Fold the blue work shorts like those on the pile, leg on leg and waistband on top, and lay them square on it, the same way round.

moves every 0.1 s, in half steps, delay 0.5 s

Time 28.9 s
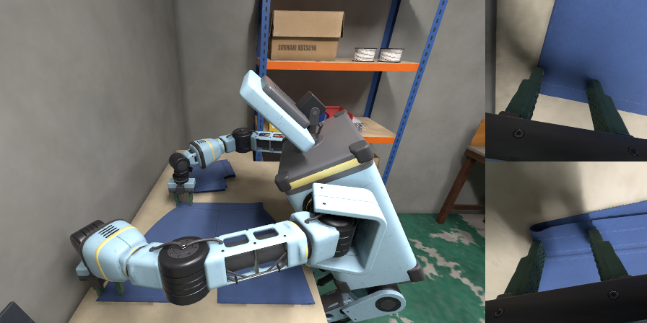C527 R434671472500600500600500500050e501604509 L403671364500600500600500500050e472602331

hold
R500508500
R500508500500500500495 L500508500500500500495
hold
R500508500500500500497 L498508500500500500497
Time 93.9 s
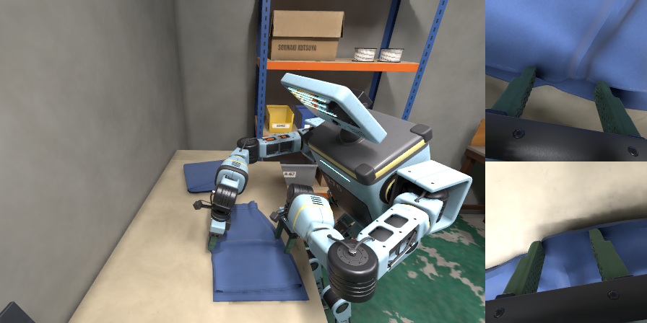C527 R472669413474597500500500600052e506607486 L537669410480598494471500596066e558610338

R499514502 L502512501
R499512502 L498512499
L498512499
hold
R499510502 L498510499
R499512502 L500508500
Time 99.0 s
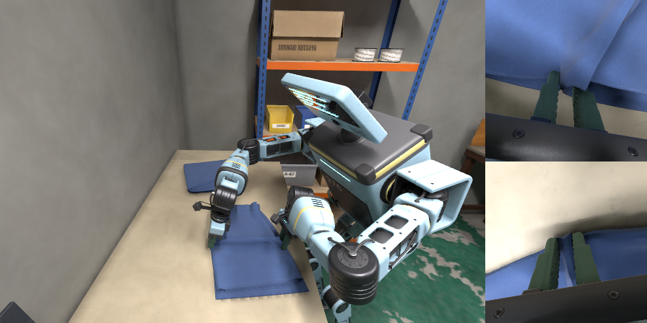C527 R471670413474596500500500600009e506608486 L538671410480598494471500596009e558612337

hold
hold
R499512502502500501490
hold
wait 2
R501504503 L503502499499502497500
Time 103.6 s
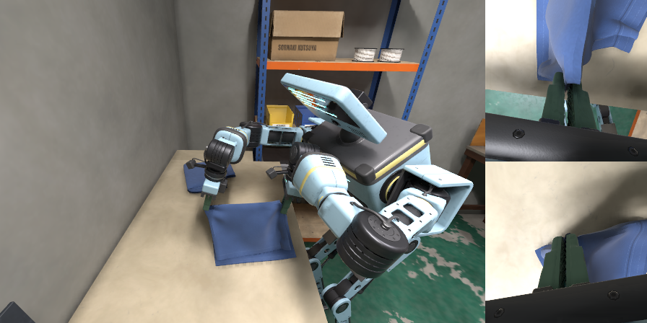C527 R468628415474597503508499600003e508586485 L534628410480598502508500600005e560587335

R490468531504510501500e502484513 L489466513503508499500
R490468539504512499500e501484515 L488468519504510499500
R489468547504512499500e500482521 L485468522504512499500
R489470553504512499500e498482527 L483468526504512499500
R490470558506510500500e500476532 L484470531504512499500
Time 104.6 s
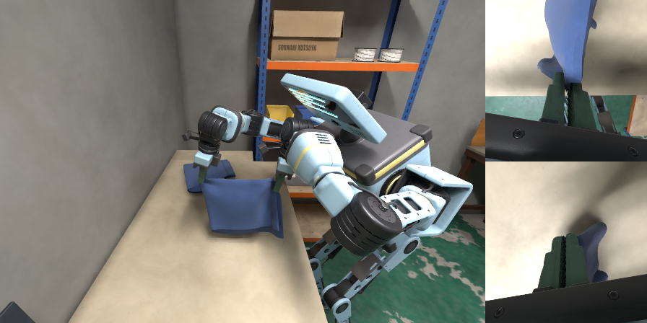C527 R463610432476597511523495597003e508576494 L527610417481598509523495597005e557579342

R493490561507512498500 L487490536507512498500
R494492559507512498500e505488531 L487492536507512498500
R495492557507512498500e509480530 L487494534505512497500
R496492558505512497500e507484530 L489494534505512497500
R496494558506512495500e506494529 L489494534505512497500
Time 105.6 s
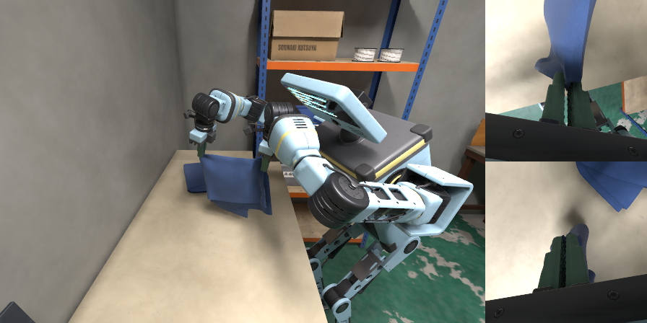C527 R459603465484596525544485589003e511567513 L519603437489597522544485589005e549578358

R500498552505508497500 L488496532505510497500
R501496551505508497500 L488496530504510499500
R502496547505510497500e508494521 L491498529504510499500
R503498543505510497500e511486518 L492498527503508497500
R502498540505508497500e515484519 L492498527503508497500
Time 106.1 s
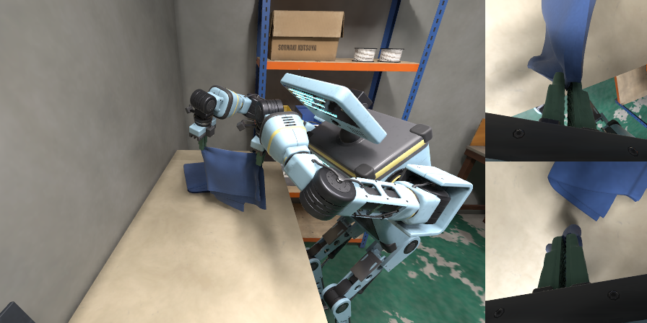C527 R458602481490595531553479582003e512567521 L515602447495596529552478583005e547580367

R502498540505506497500 L492498525504508499500
R502496539504506499500 L493498523504506499500
R502498534504506499500 L493498523503506499500
R502498532503506499500 L493498521503506499500
R502498528503506499500 L495500517503506499500
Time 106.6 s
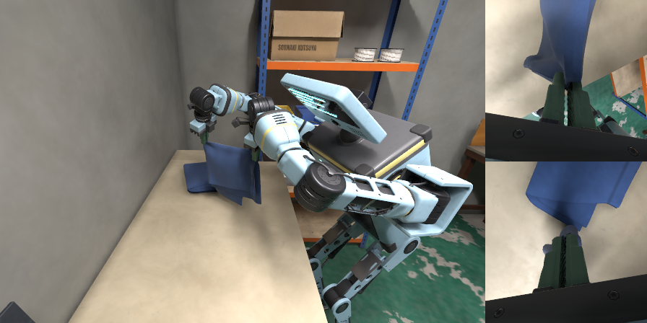C527 R459601494495593536558474577003e515565528 L512601455500595532558474577005e545580375

R501498517 L497500510
hold
hold
hold
R500500500
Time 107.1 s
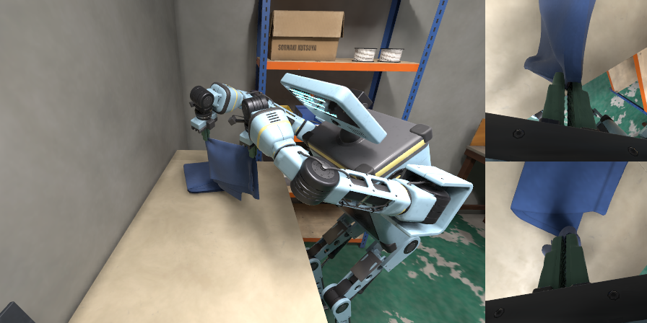C527 R459601503498593538562471573003e516566533 L510601460502594535562471573005e544580381

L500498500
hold
hold
hold
hold
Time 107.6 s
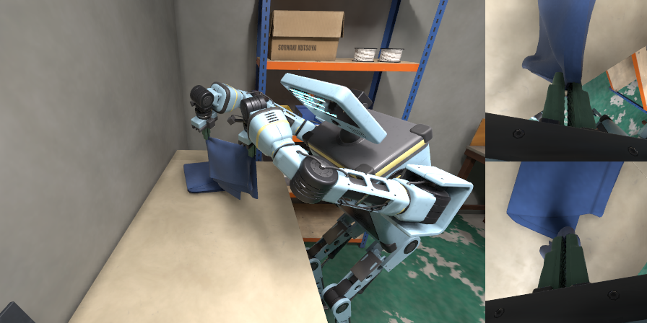C527 R459601504499592538562471573003e516566533 L510601461503594535562471573005e544580381

hold
hold
hold
hold
hold
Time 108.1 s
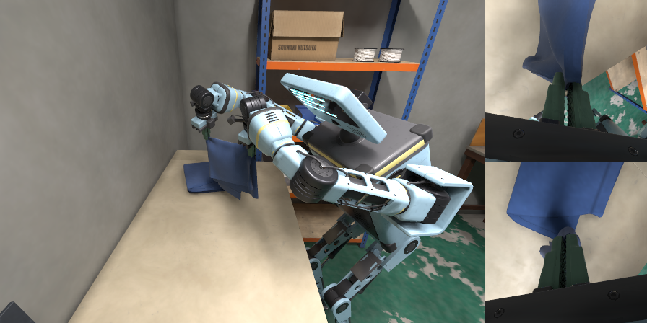C527 R459601504499592538562471573003e516566533 L510601461503594535562471573005e544580381

hold
hold
hold
hold
hold
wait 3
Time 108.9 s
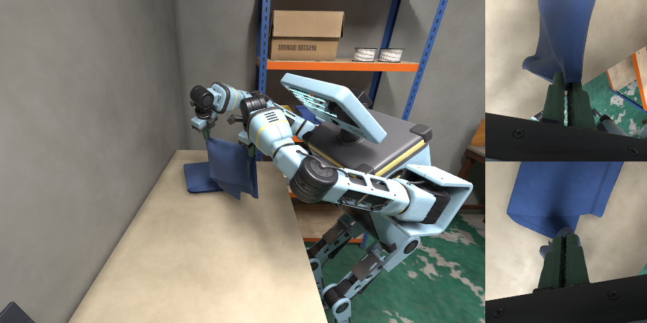C527 R459601504499592538562471573003e516566533 L510601461503594535562471573005e544580381

Re508482496
Re513470493
Re514466490
Re514470490
Re512472489
Re512470487
Re513470485
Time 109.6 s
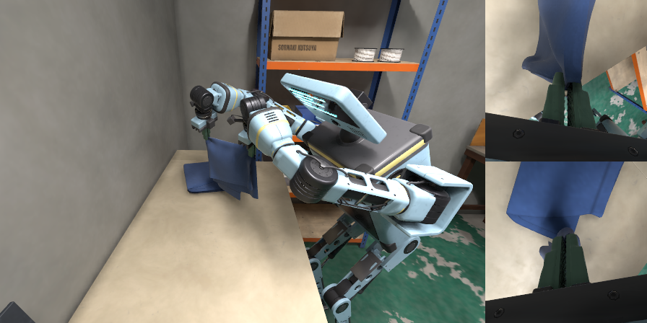C527 R459601504499592539562471573003e518563532 L510601461503594535562471573005e544580381

hold
hold
hold
hold
hold
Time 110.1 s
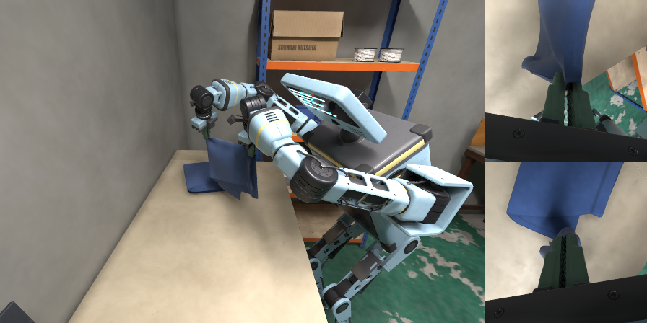C527 R459601504499592538562471573003e521555529 L510601461503594535562471573005e544580381

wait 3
B502500495
B505501484
B509502470
B514503457
B518503446
B521503437
B522503431
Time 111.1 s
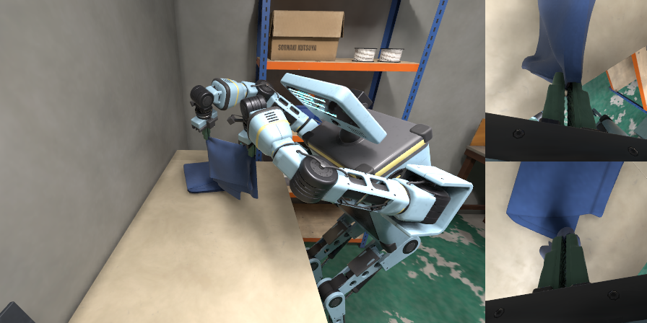C527 R460601507499592538564471571003e522554531 L509601463503594535564471571005e542580383

B523503427
B524503426
B524504427
B522504431
B520503438
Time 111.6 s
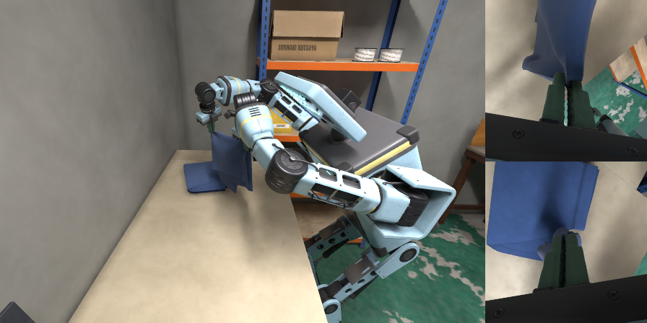C527 R465601533506592538576471558003e532554547 L505601480510594534576471559005e520580397

B517502447
B514502457
B510502470
B505501484
hold
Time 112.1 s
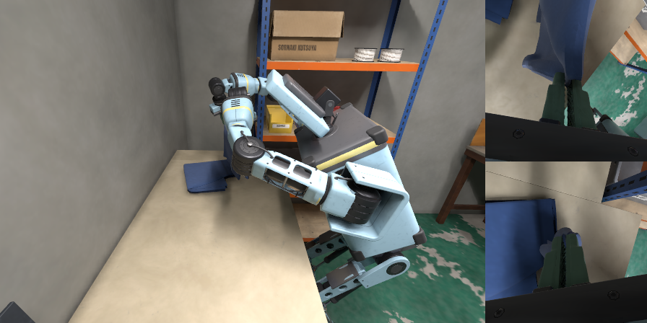C527 R481601568517592535589471536003e549554563 L505601507519594530589471536005e498580422

hold
hold
hold
hold
hold
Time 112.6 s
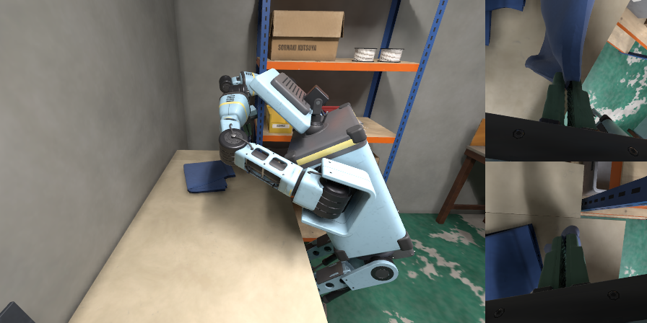C527 R491601582521592532592471525003e556554568 L508601518522594527592471525005e492580433

hold
hold
R500500500
E495499
E474493
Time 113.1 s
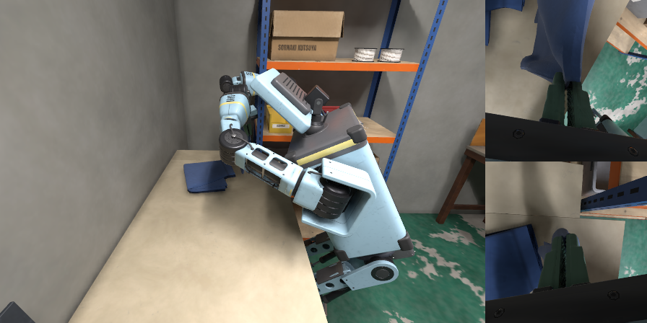C527 R491601582521592533592471525003e556554568 L508601518522594527592471525005e492580433

E445484
E420477
E415475
E433480
hold
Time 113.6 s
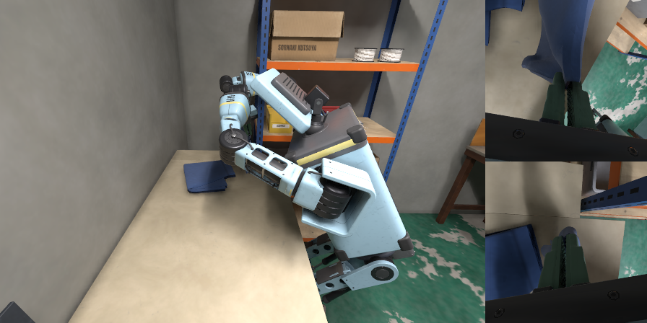C527 R491601582520592533592471525003e556554568 L508601518522594527592471525005e492580433

hold
hold
hold
hold
hold
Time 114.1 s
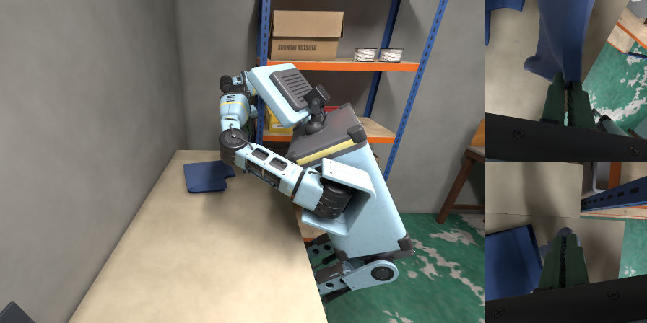C527 R491601582520592533592471525003e556554568 L508601518522594527592471525005e492580433

hold
hold
hold
hold
hold
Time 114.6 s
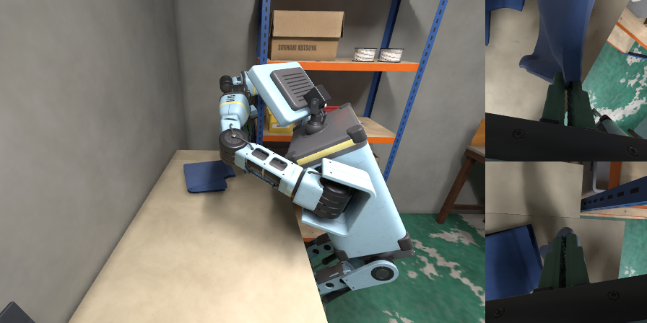C527 R491601582520592533592471525003e556554568 L508601518522594527592471525005e492580433

hold
hold
hold
hold
hold
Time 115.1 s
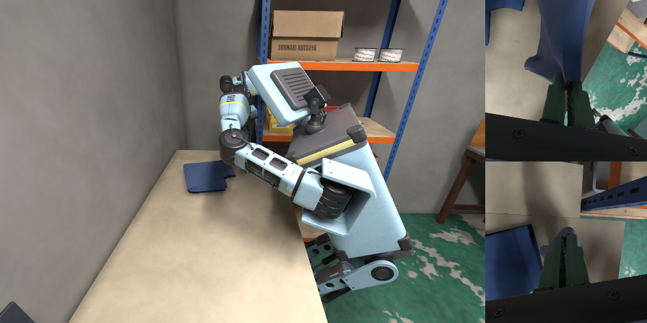C527 R491601582520592533592471525003e556554568 L508601518522594527592471525005e492580433

hold
hold
hold
hold
hold
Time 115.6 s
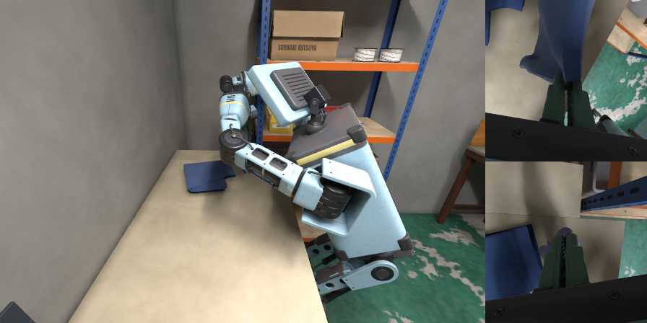C527 R491601582520592533592471525003e556554568 L508601518522594527592471525005e492580433

hold
hold
hold
hold
hold
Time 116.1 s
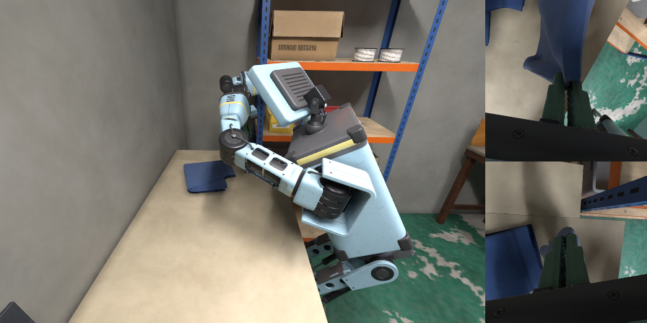C527 R491601582520592533592471525003e556554568 L508601518522594527592471525005e492580433

hold
hold
hold
hold
R497506500 L499506498
R496512498e494512505 L497512500
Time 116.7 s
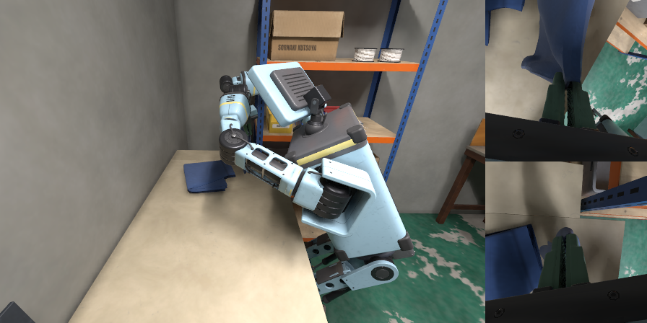C527 R491601582520592533592471525003e556554568 L508601518522594527592471525005e492580433

R493518498e492518509 L497518500502498499500
R494520500500498497500e491518508 L496520498
R493522498e491518505 L495522497
R490524498e491520505 L493522498499500498500
R490524498e490522506 L492524499
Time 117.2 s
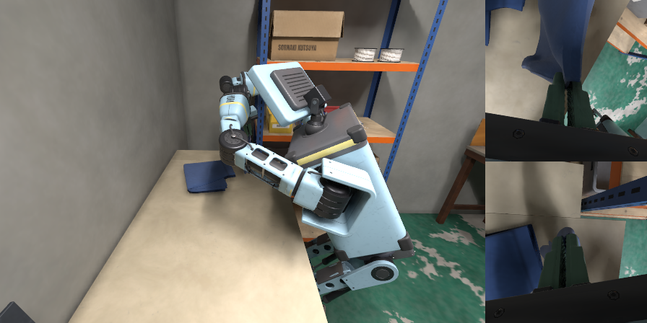C527 R490603582520592533592471525003e556555568 L508603518522594527592471525005e492581432

R490526498 L490526498502498499500
R487528498500498500500 L489528496
R485528495 L489528496500500500500
R483530496 L486530496
R485532497 L483530496
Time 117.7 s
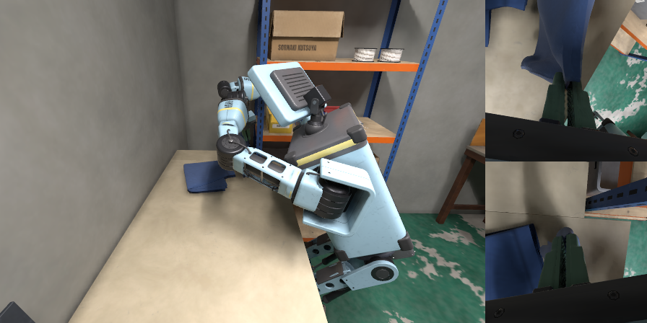C527 R488609581521592533592470526003e553561570 L506609518523593528592470526005e490585431

R483530496500500503500 L482530494500500503500
R480528496 L482528494
R480526496500500503500 L482526494500500503500
R480526496500500503500 L479526494500500503500
R480524496500500503500 L478524495498500504500
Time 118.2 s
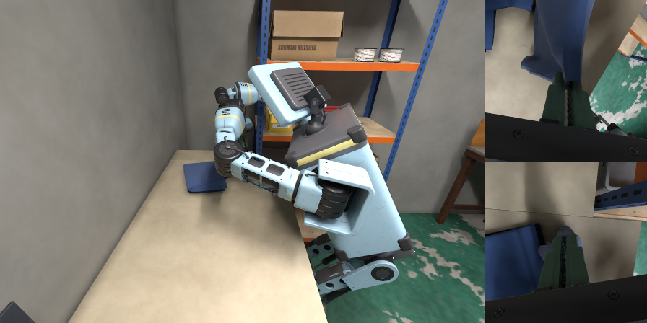C527 R484617580521592533591470527003e549565570 L503617517523593528591470527005e488590429

R479522494500500503500 L478520495
R479520494498500504500 L479520494500500503500
R479518494498500504500 L481518493500500503500
R480516496500500503500 L482516494
R482514497 L483514496500500503500
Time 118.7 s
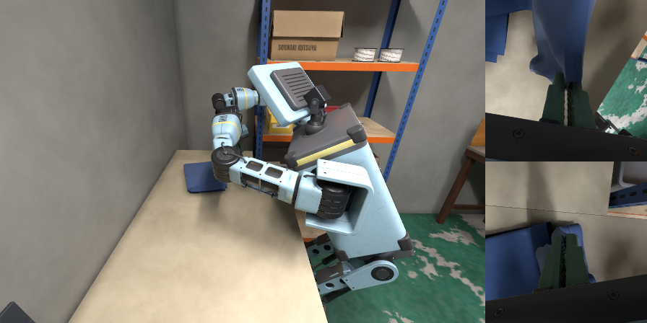C527 R479624579519593532592472527003e545569568 L497624516520594528592473527005e486594426

R485512497500500503500e488500489 L483512496
R486508496 L486508496498502501500
L493504498
R497502500
L500500500
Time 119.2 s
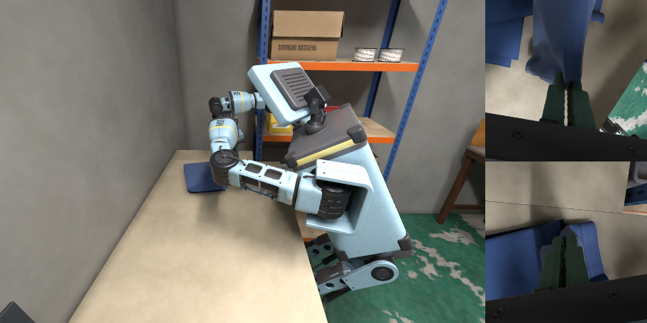C527 R473630578516594531593475527003e541572566 L491630514518595527593475527005e485596425

hold
hold
hold
hold
R500504500 L500504500500500503500
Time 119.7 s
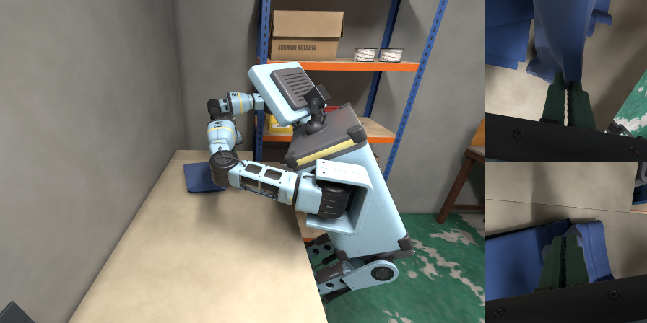C527 R471630577515594531593476527003e540572565 L490630514518595526593475527005e485596425

R498508501500502503500 L497508500
R497512503 L496510501
R497514503 L496512501500500503500
R497512500 L496512501
R497510500500500503500 L497510500
hold
R500502500500500500500
hold
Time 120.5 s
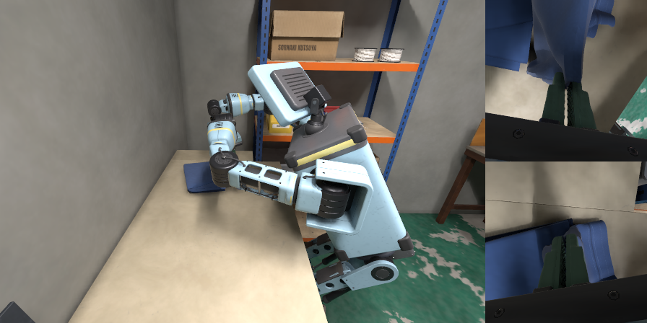C527 R471633578515594531594477527003e539573565 L489633514516595526594477527005e485597425

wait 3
B504502500
B514509500
B526516500
B531519500
B527516500
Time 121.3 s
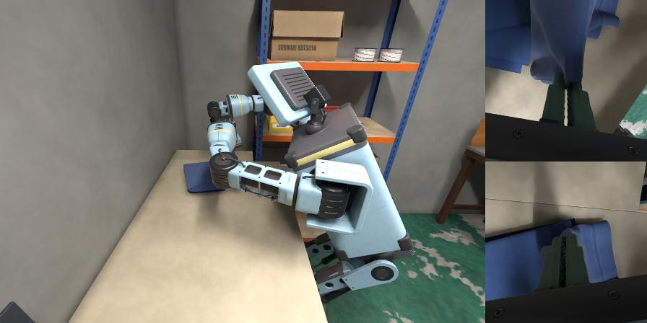C527 R471634577514594531594478527003e539574565 L489634514515595526594478527005e485598425

R503498503 B514509500
hold
hold
L503498500
hold
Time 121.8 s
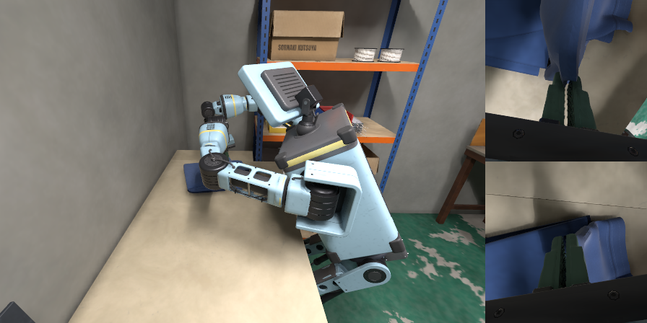C527 R458634574514594531594477527003e526574562 L476634511515595526594477527005e471598421

hold
hold
hold
R500500500
hold
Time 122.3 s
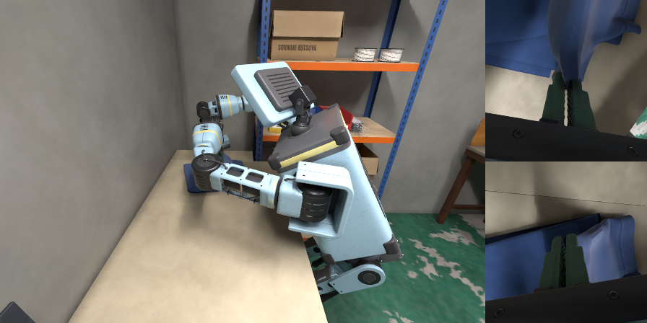C527 R456634574514594531594478527003e525574562 L474634510515595526594478527005e471598421

hold
R494502500 L494502500
R486506496500500503500 L486506496500500503500
R481510493 L482510494498500504500
R479512494498500504500 L479510494
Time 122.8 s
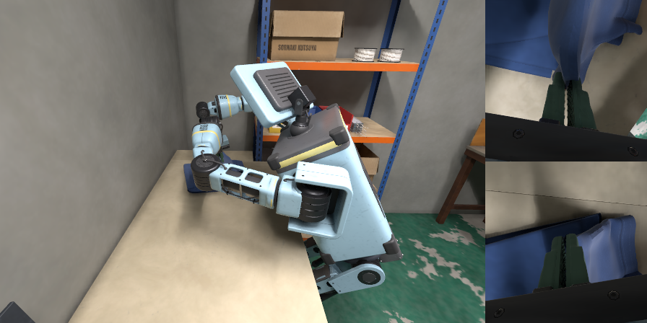C527 R456634574514594531594478527003e525574562 L474634510515595526594478527005e471598421

R476512494498500504500 L476512494498500504500
R474512494500500506500 L474514494500500506500
R472516492500500506500 L472516492500500506500
R471518494500500506500 L471516491498500504500
R469518492498500507500 L471518494497500505500
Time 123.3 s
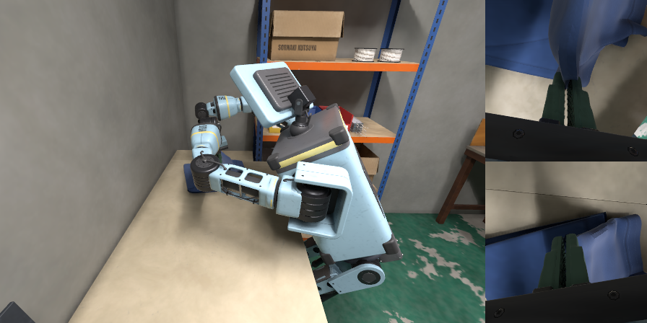C527 R453636573512595530594479527003e522576560 L471636509514596526594479527005e470598420

R469520492498500507500 L469520492498500507500
R469520492498500507500 L469520492498500507500
R468520490500500506500 L468520490498500507500
R469520492499500508500 L469520492498500507500
R469524492498500510500 L469522492499500508500
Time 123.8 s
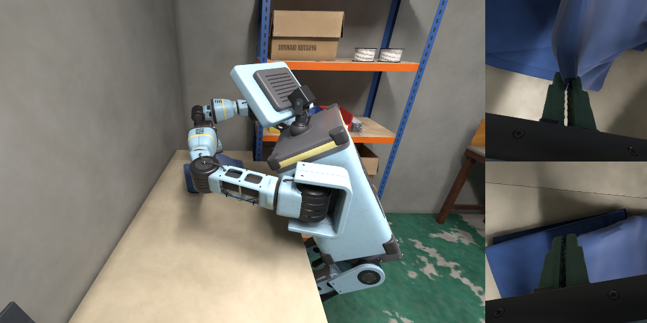C527 R446640571508595529595484527003e517581555 L464640508510596524595483528005e470599419

R469522492498500510500 L469522492498500510500
R469522492498498510500 L471522491498500510500
R472522492498500510500 L472520492498500510500
R474522494497500508500 L475522492497500508500
R476520494497500508500 L478520493497500508500
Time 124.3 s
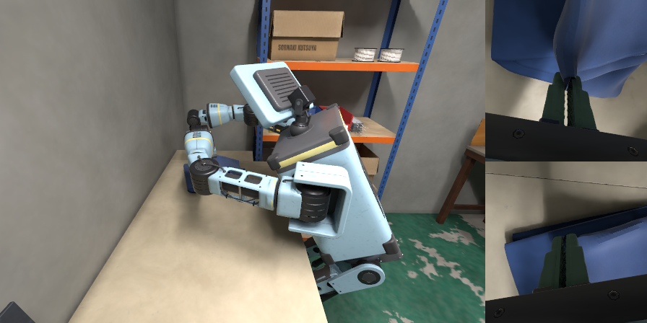C527 R437646569501596527596491527003e513586550 L455646505503597523596491528005e470601418

R478520493498500507500 L478518493498500510500
R480518496499500508500 L479518494498500507500
R482518494498500507500 L482518494500500506500
R485514497500500506500 L486514496500500506500
R486512496498500504500 L486512496498500504500
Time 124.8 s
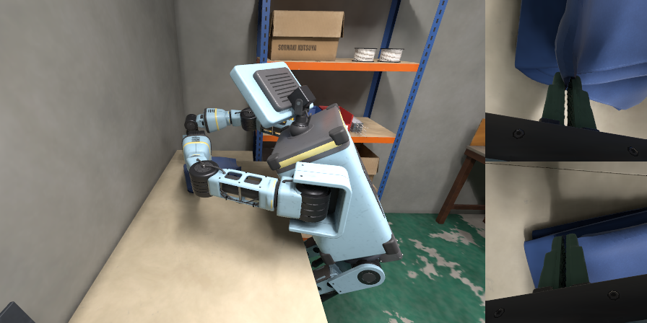C527 R430652567494597525596498528003e509592546 L448652503496598520596498528005e469603418

R490508498 L490508498498500504500
R496504498
R499500498501500502500
hold
hold
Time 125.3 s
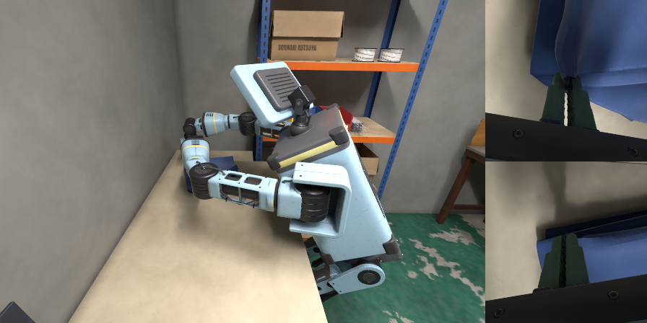C527 R425656566489596524596504528003e507596542 L443656502490598519596504528005e469604418

R498504501 L499504498500500497500
R497506500 L497508500
R494508500 L496512501502500496500
R494510500 L496512501502500493500
R494512500 L496512498502500493500
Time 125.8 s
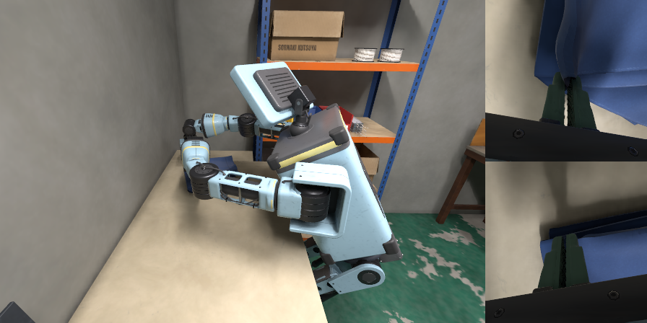C527 R424657565488596524596505528003e507596542 L443657502489598519596505527005e469604418

R494510500498500501500 L496514498502498493500
R494510500 L496514498
R496508501 L497510500500500497500
R497506500 L497508500
hold
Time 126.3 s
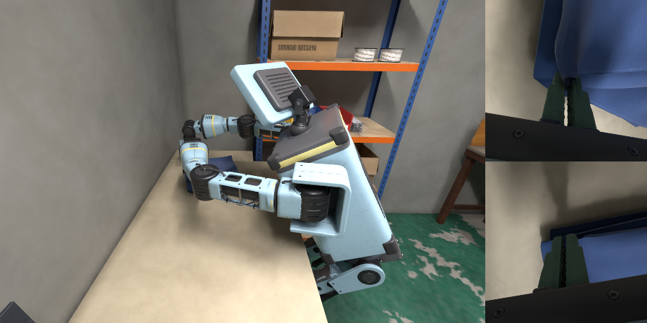C527 R424659565488596524596505528003e506599539 L442659502494598520596500527005e470606418

L499506498500500500500
hold
hold
L497508500497500500513
L499510498
